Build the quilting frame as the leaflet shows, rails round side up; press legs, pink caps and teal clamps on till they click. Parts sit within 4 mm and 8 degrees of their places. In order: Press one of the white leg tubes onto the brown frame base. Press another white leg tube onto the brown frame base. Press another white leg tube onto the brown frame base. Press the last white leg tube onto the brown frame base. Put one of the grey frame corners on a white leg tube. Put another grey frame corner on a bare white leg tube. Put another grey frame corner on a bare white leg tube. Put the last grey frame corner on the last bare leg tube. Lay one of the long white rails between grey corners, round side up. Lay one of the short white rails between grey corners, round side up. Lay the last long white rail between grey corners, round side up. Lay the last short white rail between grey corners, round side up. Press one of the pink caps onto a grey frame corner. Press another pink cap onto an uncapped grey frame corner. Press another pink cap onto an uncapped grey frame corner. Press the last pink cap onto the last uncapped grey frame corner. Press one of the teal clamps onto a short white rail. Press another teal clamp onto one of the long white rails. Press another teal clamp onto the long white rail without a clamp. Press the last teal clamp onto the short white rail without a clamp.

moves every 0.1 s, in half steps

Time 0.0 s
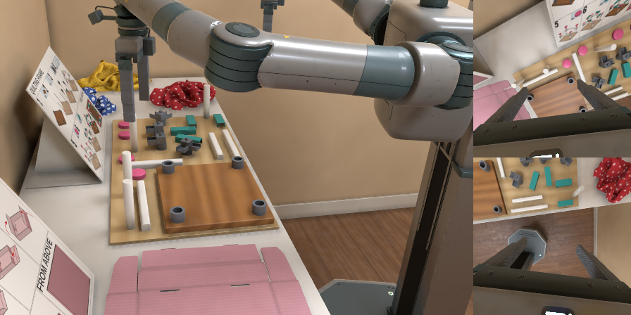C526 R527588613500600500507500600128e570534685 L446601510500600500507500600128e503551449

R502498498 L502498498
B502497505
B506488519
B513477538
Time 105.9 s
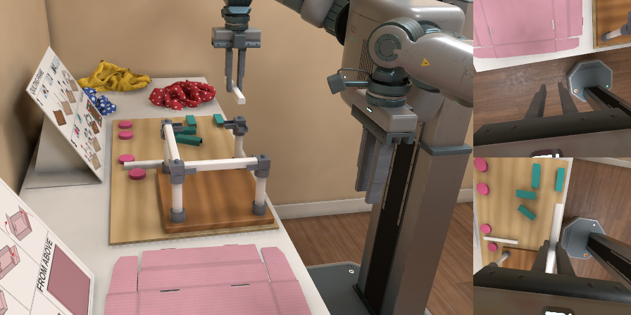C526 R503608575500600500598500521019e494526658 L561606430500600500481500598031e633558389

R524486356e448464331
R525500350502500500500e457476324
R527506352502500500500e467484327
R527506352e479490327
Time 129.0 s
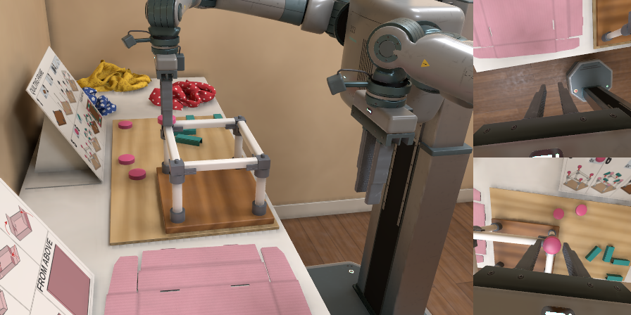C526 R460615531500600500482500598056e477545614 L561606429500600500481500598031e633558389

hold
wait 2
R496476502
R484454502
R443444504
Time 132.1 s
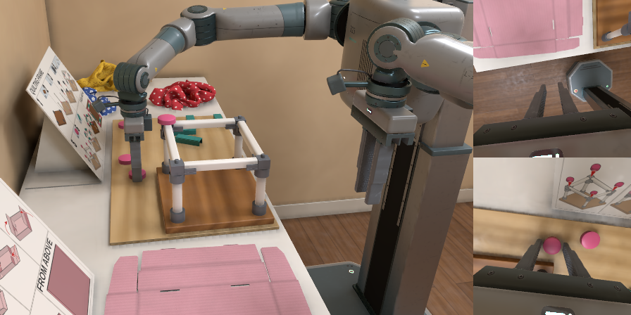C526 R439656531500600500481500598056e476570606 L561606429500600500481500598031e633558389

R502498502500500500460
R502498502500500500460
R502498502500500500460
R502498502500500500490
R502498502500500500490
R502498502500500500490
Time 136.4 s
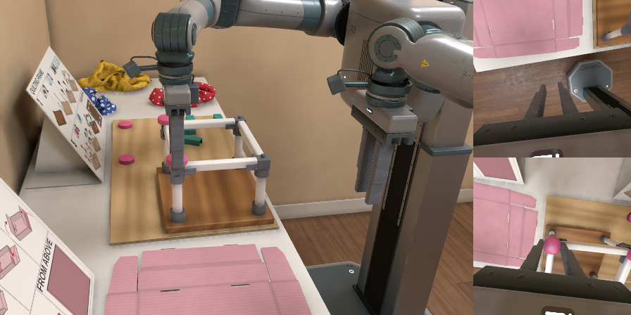C526 R472615475500600500481500598044e491547558 L561606429500600500481500598031e633558389

R502518502
R502520502
R500500502500500500500
hold
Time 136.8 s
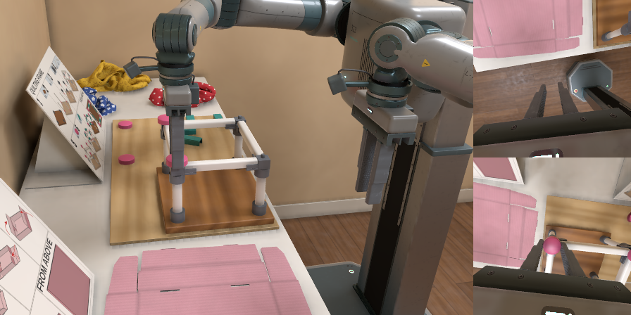C526 R472615474500600500482500598044e491547558 L561606429500600500481500598031e632558389

R502498502
hold
hold
hold
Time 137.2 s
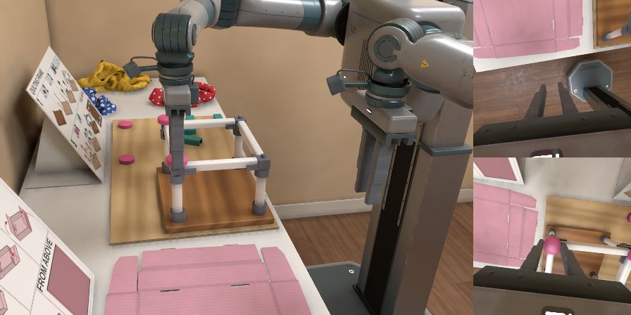C526 R472615474500600500481500598044e491547558 L561606429500600500481500598031e632558389

R502498502500500500511
hold
hold
hold
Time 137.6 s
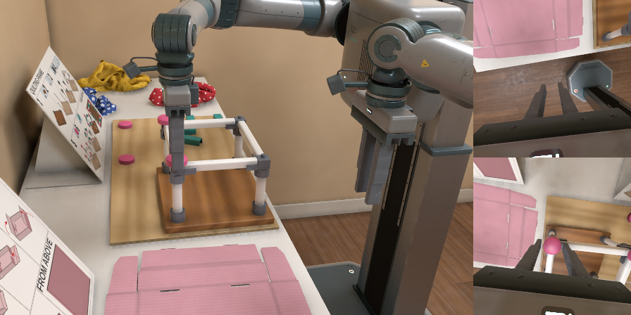C526 R472616474500600500481500598055e491547558 L561606429500600500481500598031e632558389

R501470506
R496446516
R476436550
R454452587
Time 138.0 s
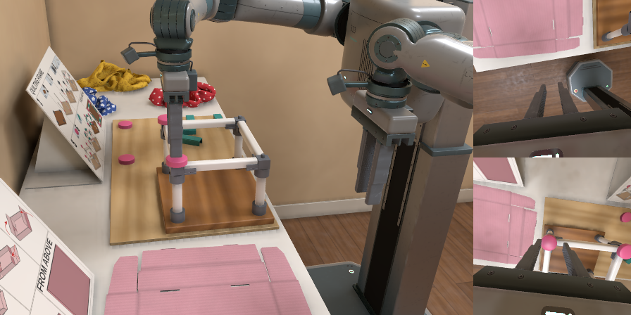C526 R470608478500600500481500598055e490543560 L561606429500600500481500598031e633558389

R434488619
R427524633
R429552635
R429564631
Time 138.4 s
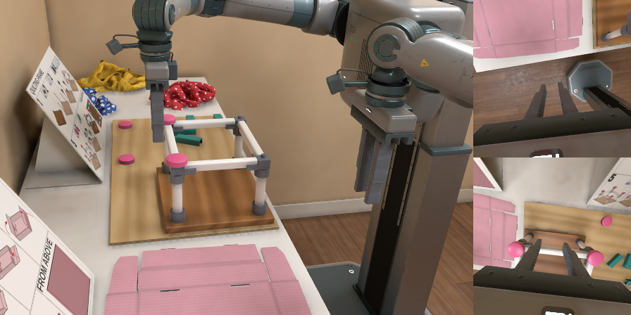C526 R458612500500600500481500598055e482544580 L560606429500600500481500598031e632558389

R429568631
R429568631
R429568633
R429568633
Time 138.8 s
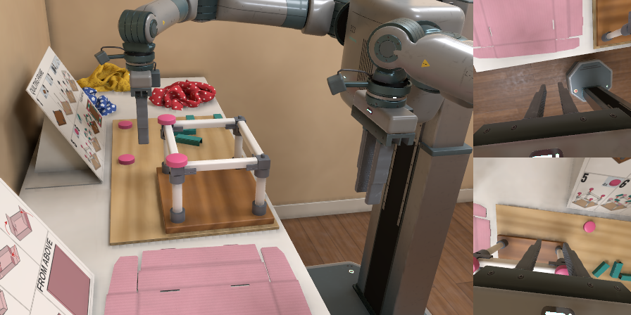C526 R446624521500600500481500598055e477551599 L561606429500600500481500598031e633558389

R429570633
R431572629
R436574620e500542574
R442576604e502542557
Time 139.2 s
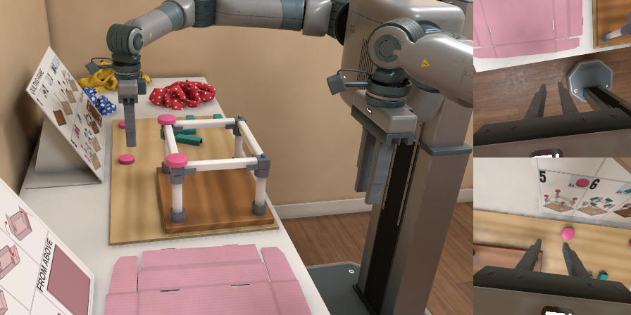C526 R434636542500600500481500598055e476559615 L560606429500600500481500598031e633558389

R457574582e504538541
R467570561
R482554536
R492538519
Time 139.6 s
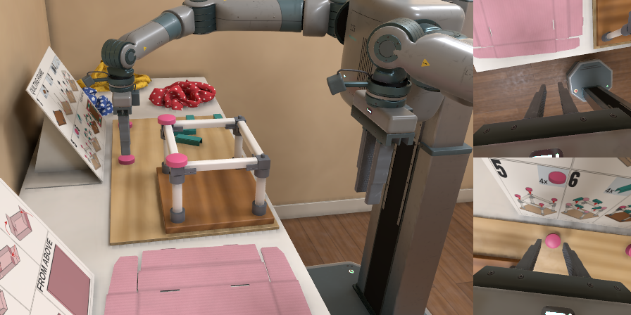C526 R428648552500600500481500598055e477565621 L561606429500600500481500598031e633557389

R499520508
hold
hold
hold
R502510502
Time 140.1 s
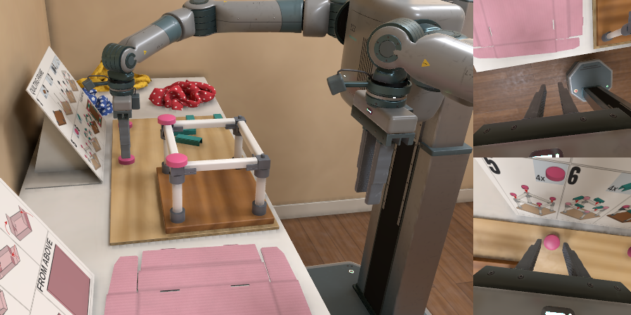C526 R428650552500600500482500598055e477566621 L561606429500600500481500598031e633557389

R502520500500498500500
R502528500
R502528500
R502522502
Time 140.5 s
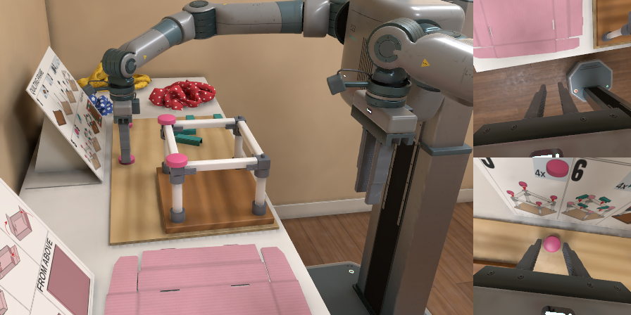C526 R428653552500600500481500598055e477569620 L561606429500600500481500598031e633557389

R502514502
hold
hold
R502500502
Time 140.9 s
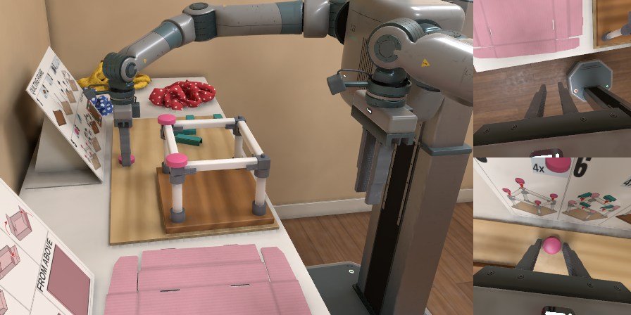C526 R428656552500600500481500598055e477570620 L561606429500600500481500598031e633557389

R502500502498500500460
R502498502498500500460
R502498502500500500460
R502498502500500500490
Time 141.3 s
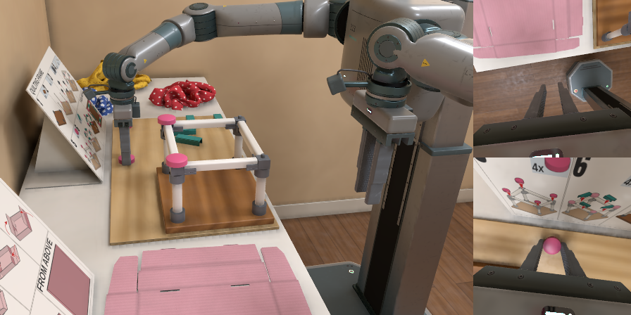C526 R428656552500600500481500598045e477570620 L561606429500600500481500598031e633557389

R502498502500500502490
R502498502500500502490
hold
hold
hold
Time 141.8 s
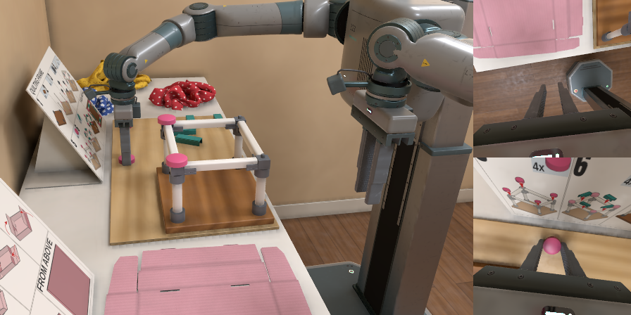C526 R428656552499600500481500598045e477570621 L561606429500600500481500598031e633557389

hold
R502470502
R502438502
R500392502
R504362502
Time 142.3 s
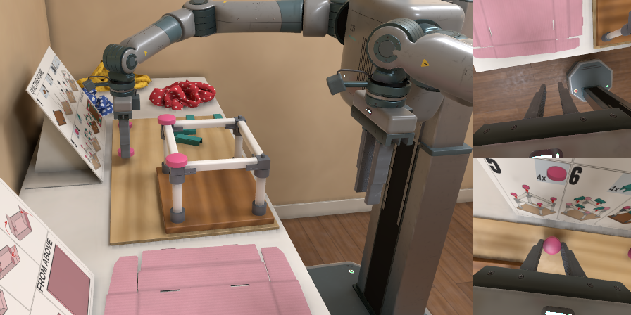C526 R428650552499600500481500598045e477565622 L560606429500600500481500598031e633557389

R506342499
R515336494500500498500
R535346478
R559360460
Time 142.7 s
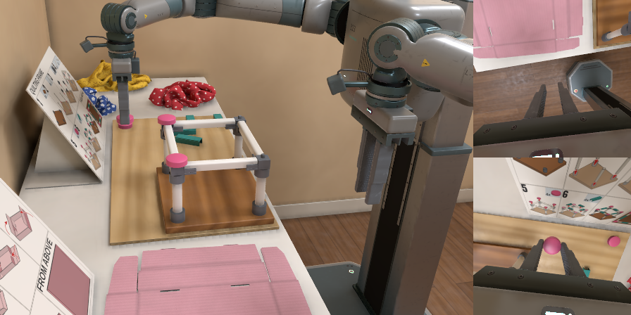C526 R430621551499600500481500598045e477551623 L561606429500600500481500598031e633557389

R589394438e507432473
R611426422
R627462412
R633484406
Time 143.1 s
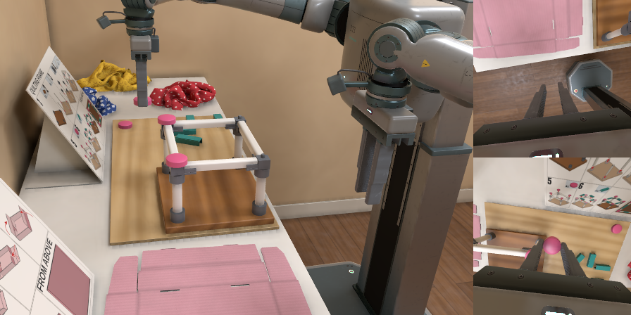C526 R446607538499600500481500598045e478541618 L561606429500600500481500598031e633558389

R633498404
R636504402
R636504402
R635502404
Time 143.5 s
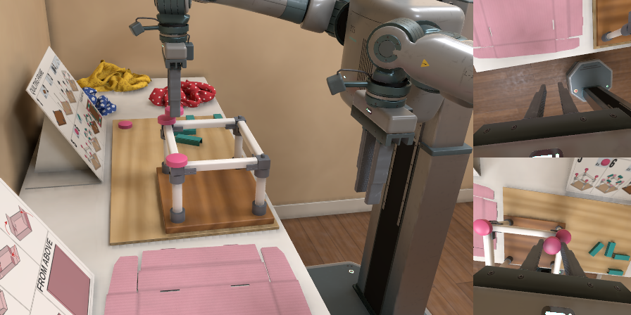C526 R469607522499600500481499598045e478539607 L560606429500600500481500598031e633558389

R635502404e513486403
R635502404
R635502404
R635502404
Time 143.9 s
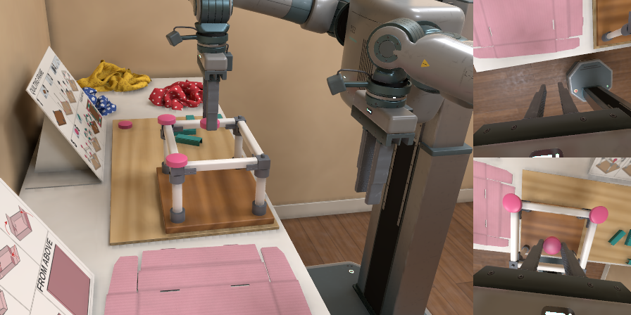C526 R491608505499600501481499598045e481537590 L561606429500600500481500598031e633558389

R627504410
R618506417
R600510431
R581510445
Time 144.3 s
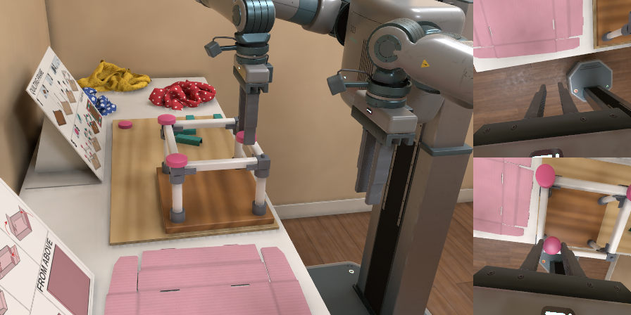C526 R511609490500600501481499598045e487536571 L561606429500600500481500598031e632558389

R554512464
R535512478
R517510490
hold
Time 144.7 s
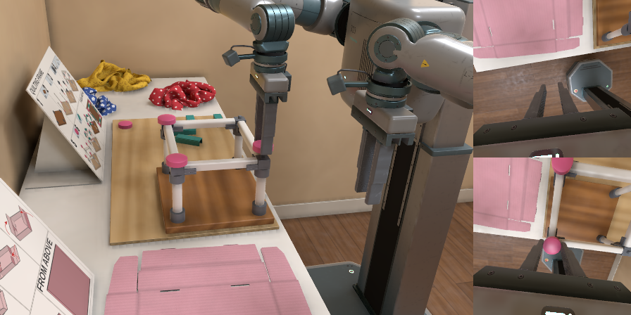C526 R519611485500600500481500598045e489537565 L561606429500600500481500598031e632558389

R504500502
hold
hold
R502498502
R502500502
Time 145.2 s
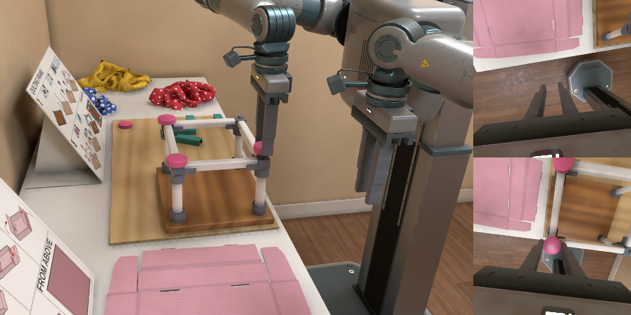C526 R519611485500600500481500598045e489537565 L561606429500600500481500598031e632558389

R502506500
R502510500
R502512500
R500512502
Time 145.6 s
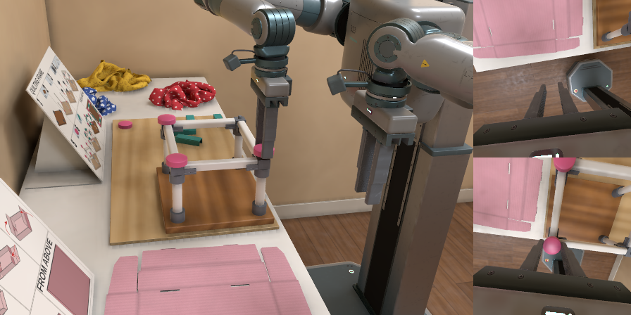C526 R519613484500600500481500598045e489538564 L561606429500600500481500598031e632558389

R500514504
R502514504
R502512502
R502512502
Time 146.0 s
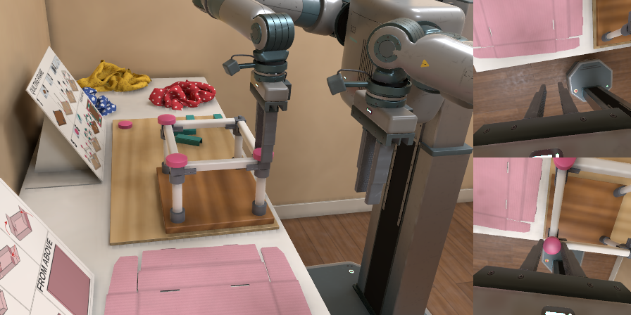C526 R519615484500600500481500598045e489540564 L561606429500600500481500598031e632558389

R502514502
R502518502
R502520502
R500498502
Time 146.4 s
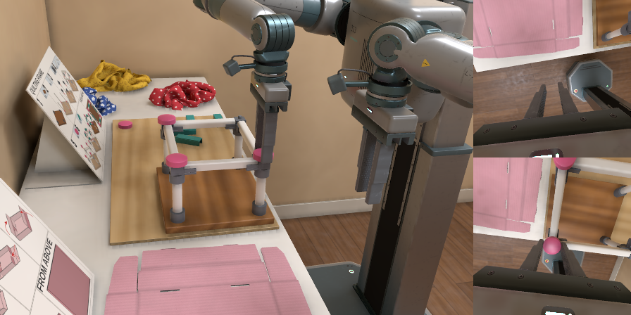C526 R519616484500600500481500598045e489540564 L561606429500600500481500598031e632558389

hold
R502498502
hold
hold
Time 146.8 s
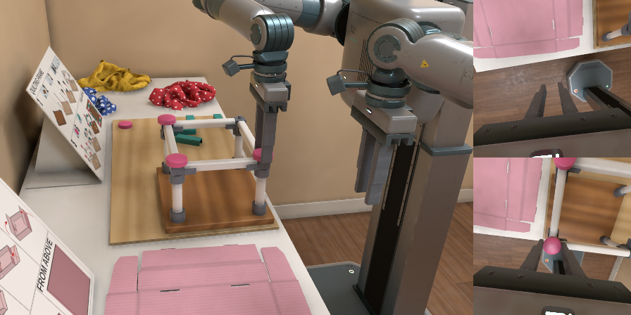C526 R519615484500600500481500598045e489540564 L560606429500600500481500598031e632558389

hold
R502498502500500500511
hold
hold
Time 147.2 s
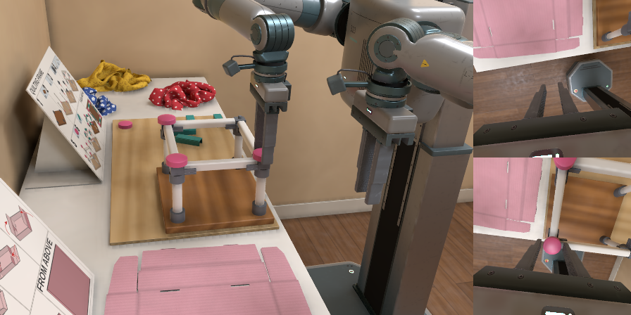C526 R519615484500600500481500598056e489540564 L561606429500600500481500598031e632558389

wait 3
R499472506
R492446515
R467432547
R440438584
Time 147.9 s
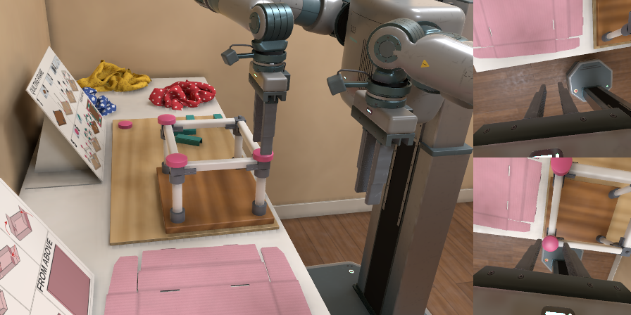C526 R517609486500600500481500598056e489536567 L561606429500600500481500598031e632558389

R415462613
R403486626
R401506630
R401516628e471516638
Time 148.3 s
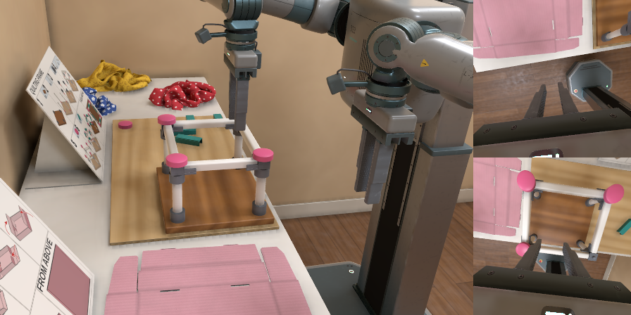C526 R502605506500600499481501598056e481536589 L560606429500600500481500598031e632558389

R401518628
R401520630
R401518630
R401520632
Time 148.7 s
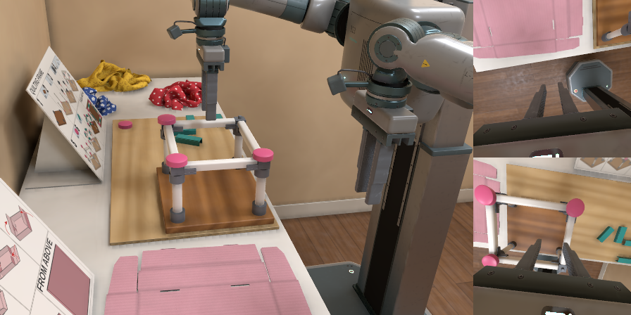C526 R485608527500600499480501598056e478540613 L561606429500600500481500598031e633558389

R401520630
R401520630e511526616
R401520628e516522608
R399518630e521520603
